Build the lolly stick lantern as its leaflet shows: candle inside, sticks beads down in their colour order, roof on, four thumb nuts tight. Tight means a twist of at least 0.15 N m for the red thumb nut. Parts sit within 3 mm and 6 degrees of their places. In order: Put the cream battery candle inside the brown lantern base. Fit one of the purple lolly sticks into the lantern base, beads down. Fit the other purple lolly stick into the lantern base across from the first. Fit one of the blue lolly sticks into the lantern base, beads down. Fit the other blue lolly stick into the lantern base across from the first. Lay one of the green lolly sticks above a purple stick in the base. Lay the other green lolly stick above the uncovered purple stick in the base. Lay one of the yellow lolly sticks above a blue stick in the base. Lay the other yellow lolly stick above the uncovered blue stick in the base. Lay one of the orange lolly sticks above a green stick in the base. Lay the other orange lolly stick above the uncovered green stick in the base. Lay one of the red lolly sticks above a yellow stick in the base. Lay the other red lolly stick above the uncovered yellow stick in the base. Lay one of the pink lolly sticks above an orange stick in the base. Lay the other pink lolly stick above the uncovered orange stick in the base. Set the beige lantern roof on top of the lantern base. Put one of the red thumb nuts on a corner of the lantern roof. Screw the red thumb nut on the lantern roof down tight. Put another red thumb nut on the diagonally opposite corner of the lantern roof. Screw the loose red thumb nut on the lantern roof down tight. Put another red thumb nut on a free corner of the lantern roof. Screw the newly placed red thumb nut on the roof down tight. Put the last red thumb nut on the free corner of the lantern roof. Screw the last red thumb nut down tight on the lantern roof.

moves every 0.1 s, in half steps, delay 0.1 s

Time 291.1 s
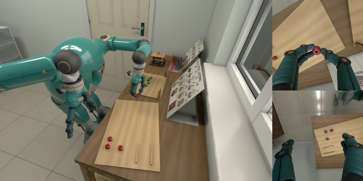C535 R453606351500600500531500595126t500425646i512574647m488574647e381568355 L508634433501600500569500572015t500516645i512484646m488484646e517584507

L536500601502492502500
L538500601502492502500t500494498i500503499
L538498601500490500500
L536500599500488500500
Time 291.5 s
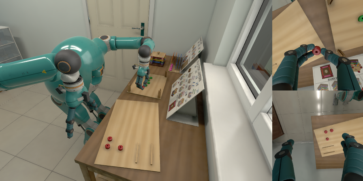C535 R453606351500600500531500595126t500425646i512574647m488574647e381568355 L515634452500600500564500577015t500516645i512484646m488484646e524585529

L538500599502486500500
L538498599502482500500
L538500601502478500500
L538500601502476500500
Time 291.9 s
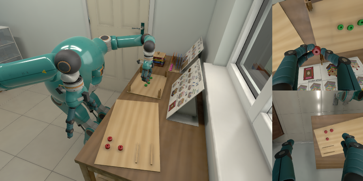C535 R453606351500600500531500595126t500425646i512574647m488574647e381568355 L524634477501600499554500584015t500516645i512484646m488484646e523585551

L538500599500474500500
L536500599500472500500
L536500599500470500500
L538500599500468500500e454482579
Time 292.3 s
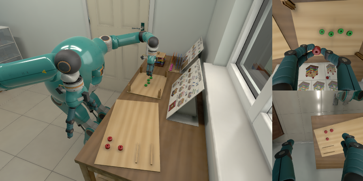C535 R453606351500600500531500595126t500425646i512574647m488574647e381568355 L532634496501600499539500592015t500516645i512484646m488484646e517584572

L538500601502466500500
L538500601502464500500
L538500599500464500500
L538500599500462500500
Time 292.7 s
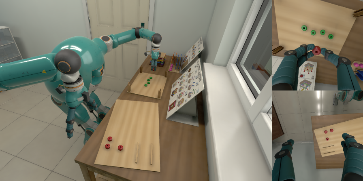C535 R453606351500600500531500595126t500425646i512574647m488574647e381568355 L541634521501600500511500599015t500516645i512484646m488484646e507581588

L538500599500462500500
L538500599500462500500
L536500601500462500500
L536500599500462500500
